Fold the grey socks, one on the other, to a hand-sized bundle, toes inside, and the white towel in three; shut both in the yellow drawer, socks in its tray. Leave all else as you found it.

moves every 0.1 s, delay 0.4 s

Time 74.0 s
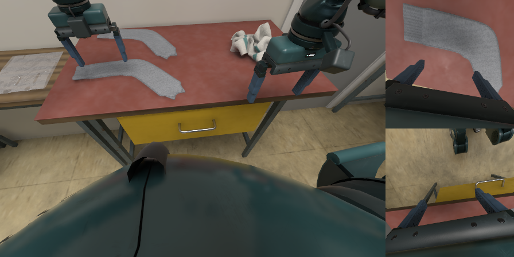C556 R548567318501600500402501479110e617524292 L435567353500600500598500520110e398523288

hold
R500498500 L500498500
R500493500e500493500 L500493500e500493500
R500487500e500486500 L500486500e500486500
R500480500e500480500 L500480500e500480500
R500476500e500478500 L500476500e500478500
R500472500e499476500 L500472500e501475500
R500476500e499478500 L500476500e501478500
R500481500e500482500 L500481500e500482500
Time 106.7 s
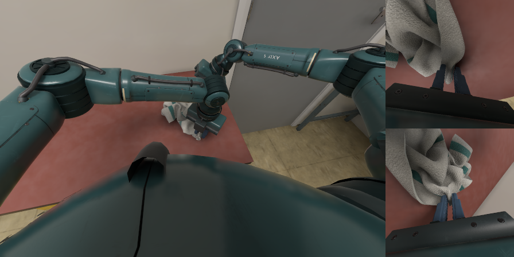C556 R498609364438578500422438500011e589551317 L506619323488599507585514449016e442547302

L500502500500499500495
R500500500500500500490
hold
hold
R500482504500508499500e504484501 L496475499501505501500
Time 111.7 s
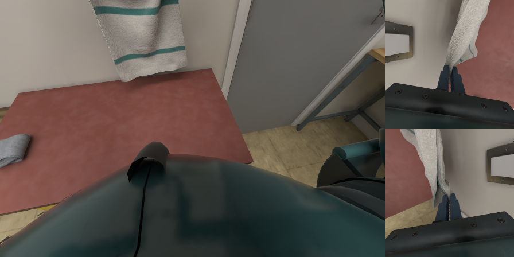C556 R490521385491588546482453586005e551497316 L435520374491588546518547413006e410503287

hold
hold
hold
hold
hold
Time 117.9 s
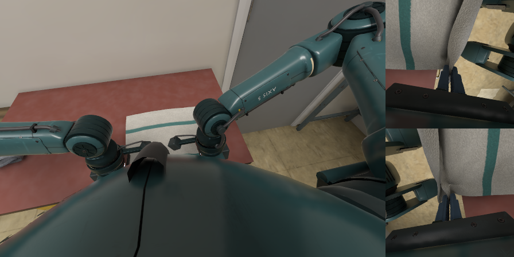C556 R511615284504597476480524595005e574536324 L456614272505597476520476405006e381547271

R495503522510500501500 L495503522511500502500
R494503528513500502500 L494503528513499502500
R494503527513500502530e496493501 L494503526513499502529
R497502517508500502500e497493500 L497502517508500502500
R499501507e499496500 L499501506
R500500501501500500500e499500500
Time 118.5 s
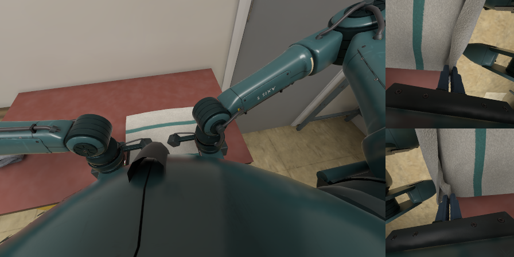C556 R510616289503599485480515597005e573535324 L455615278503599486520485403006e380547271

hold
hold
R500496501 L500496501
R500482503 L499482503501500500500e499488500
R499467507501500500510 L498467508501500500510e497477500
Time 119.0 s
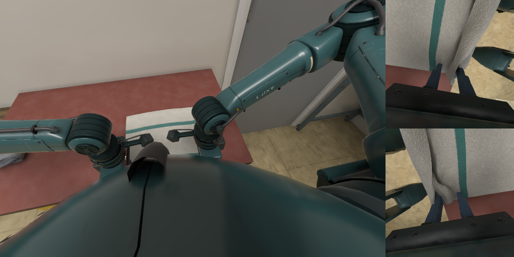C556 R509617295501600495480505598035e572532325 L454615284501600495521495402035e381546271

R496466522 L494466523501500500500
R493475538501500500500 L489475538501501500500
R491484551501501501500 L486484550501501500500
R491489556 L485489556
R491493558e495498501 L484493558501500501500
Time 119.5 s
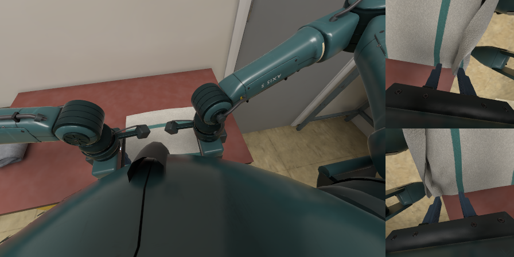C556 R508608298501600496479504598044e574528324 L453606286501600496521496402041e380541271

R490497558501500500500 L484498558502500501500
R490501558502500500500 L484502558502501500500
R491506558502501500500 L484506558502501500500e516501518
R490509558502501501500 L484509558
R490509554 L485510554502500501500
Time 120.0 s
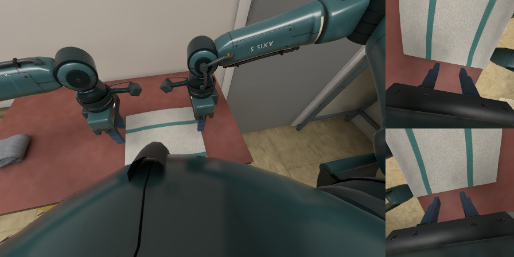C556 R504601325501600497480503598045e576524323 L446599313501600497520497402045e381536273

R494506535502500500500 L491507534
R498503513 L497503513
hold
hold
hold
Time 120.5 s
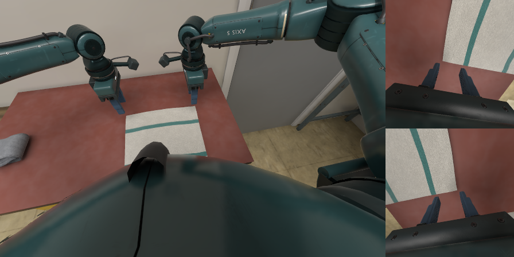C556 R499603354500600499481502598045e567529325 L438602342500600499519499402045e390537283

hold
hold
hold
hold
R501521499500501501500e499508501 L502521500500501500500
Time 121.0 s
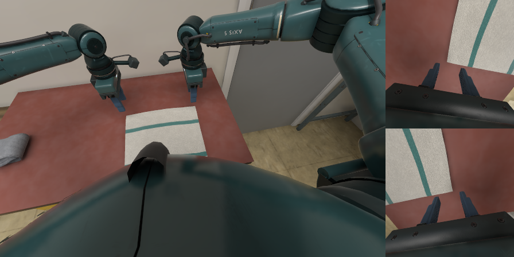C556 R499604355501600500481500598045e565529326 L438603343500600500519500402045e392538284

R501540498e498516501 L504540500
R501543498 L504544499
R500531500 L502531500
R500518500 L501518500
R501509499500500500460 L500509500500501500460
R501503497499500500460 L500503497499501500460
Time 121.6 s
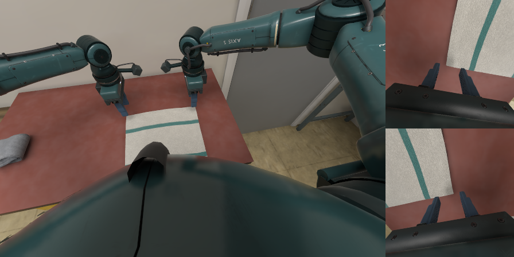C556 R499612354500600500482500598045e565533326 L439611343500600500518500402045e393542285

R502503494497500499460 L501502494497500500460
R502503493496500499465 L501502492495500499465
R502503492494500499500 L501502492494500499500
R502502493493500499500 L501502492493500499500
R502503494492500499500 L501502493492500499500
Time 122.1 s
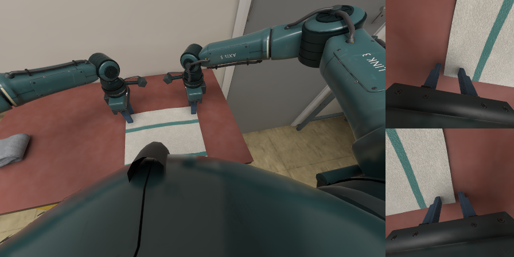C556 R499621354500600499482501598035e563537326 L439620343500600499517499401035e394547285

R501503495495500499500 L501502495494500499500
hold
R500502497499500499500
hold
hold
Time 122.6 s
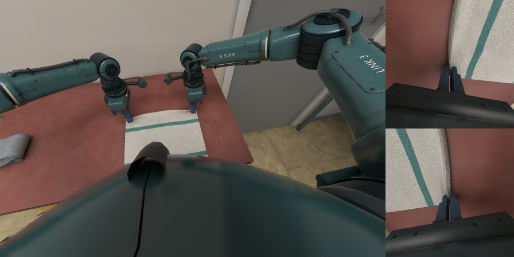C556 R500621350501599489482511598005e563539326 L440620339502599489517489402005e395547286

R500478500503500501500 L500477500503500500500e493484497
R499453502507499501500 L500452503507499501500
R498436506510499502500 L499436506510499502500
R498438507509500501500 L498438507509499502500
R497439511509500502500 L498439511509500502500e494469494
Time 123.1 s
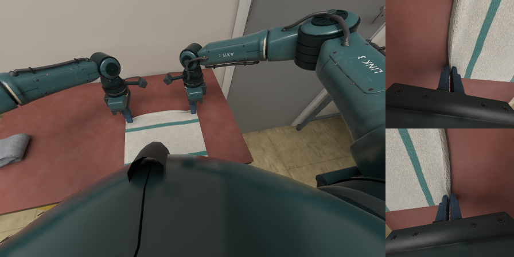C556 R500621350502599487483513598005e562539326 L440620339502599487517487402005e396547286

R497440513509499502500e504468494 L498440513509500502500e499470497
R497441516509499501500 L497440515509500502500e501472498
R495441518509500501500 L496441518509499501500e504474500
R494443520509500502500 L496443521509499501500e506475500
R495443522510499502500 L496443522510499502500e509474501
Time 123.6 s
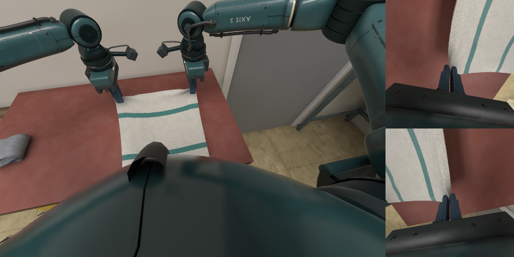C556 R499592353499600502482498598004e568523324 L439591342500600502518502402005e391533283

R495444524510499502500 L495443523510500502500
R494444525510500502500 L495444524510500502500
R494445526510500502500 L494445525509499502500
R494445527510499502500 L495445526510499502500
R494445528510499502500 L494445526510499502500e521475504
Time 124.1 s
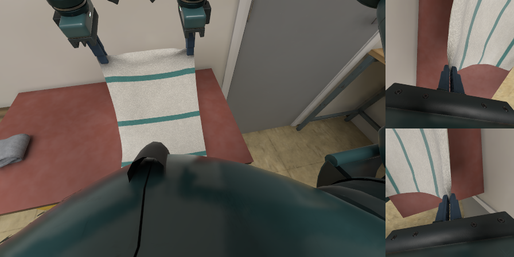C556 R497562363496598518481481596004e567509321 L438561351497598518519519404004e393519283

R493445527510500502500 L494445526510500503500e525474504
R494445525510500502500 L494444525510500503500e528475504
R495448523510500502500 L495448522509499502500e530478504
R497467514507500501500 L497467513506499501500
R498488505 L499487505
